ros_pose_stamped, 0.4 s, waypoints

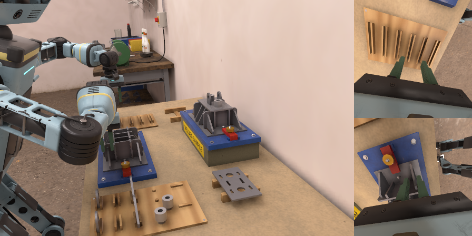R 373 -102 91, 0 1 -100, -100 5 0, 20. L 427 381 130, 0 -1 -100, -100 -1 0, 43. Base. Camera 411 -1134 536, 20 92 -33, 97 -24 -7
right_pose: {position: {x: 0.3726, y: -0.1022, z: 0.0909}, orientation: {x: -0.688, y: 0.726, z: 0.004, w: 0.002}}
right_gripper: {position: 0.0204}
left_pose: {position: {x: 0.4270, y: 0.3815, z: 0.1296}, orientation: {x: 0.709, y: -0.705, z: 0.001, w: 0.004}}
left_gripper: {position: 0.0433}
base: {forward: 0.0000, left: 0.0000, turn_left: 0.000}

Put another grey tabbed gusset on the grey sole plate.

right_pose: {position: {x: 0.3823, y: -0.1520, z: 0.1079}, orientation: {x: -0.502, y: 0.865, z: 0.003, w: -0.002}}
left_pose: {position: {x: 0.4269, y: 0.3814, z: 0.1295}, orientation: {x: 0.709, y: -0.705, z: 0.001, w: 0.004}}
base: {forward: 0.0000, left: 0.0001, turn_left: 0.000}
